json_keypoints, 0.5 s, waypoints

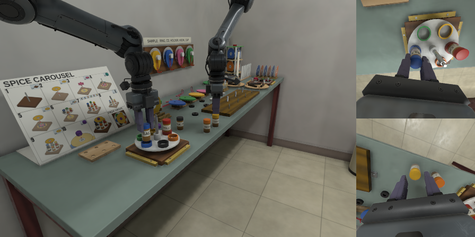R 144 -316 864, 0 0 -100, -50 87 0, 44. L 225 57 895, 0 -1 -100, -25 -97 1, 28. Base. Camera -258 527 1164, 55 -76 -35, -81 -58 -3
{"right": {"points": [143.7, -316.0, 983.7, 159.8, -343.8, 863.7, 127.9, -288.0, 863.7]}, "left": {"points": [224.4, 58.4, 1014.6, 218.5, 34.1, 894.8, 230.8, 80.7, 894.5]}, "base": [0.0, 0.0, 0.000]}

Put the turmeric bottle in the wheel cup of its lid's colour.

{"right": {"points": [143.4, -316.8, 960.8, 159.5, -344.6, 840.8, 127.5, -288.9, 840.8]}, "left": {"points": [223.6, 59.2, 1003.3, 222.7, 48.9, 883.3, 227.8, 68.3, 883.3]}, "base": [-0.1, 0.1, 0.000]}
